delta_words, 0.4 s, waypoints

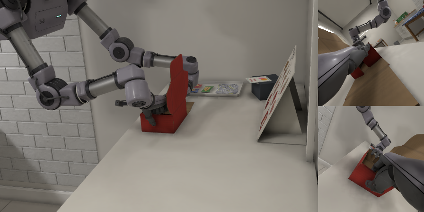R -58 543 1367, 11 95 28, 30 -31 90, 1, tips 15 34 123, 21 50 124, 5 49 65, -12 41 57, -27 39 53. L 6 594 1554, -21 81 -55, 37 58 72, 27, tips 50 -105 74, 30 -142 98, 5 -153 102, -20 -144 97, -44 -122 85. Base. Camera 588, -3 34 94, 100 8 0

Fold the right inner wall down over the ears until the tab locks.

R left 9 down 15 tipleft 1 close 1t502515496i499485493m500497501r500501499l500501499 L left 3 up 31 away 20 tipaway 2 ccw 2 tipleft 1 close 5t499500500i498509510m500499499r500500500l502507507
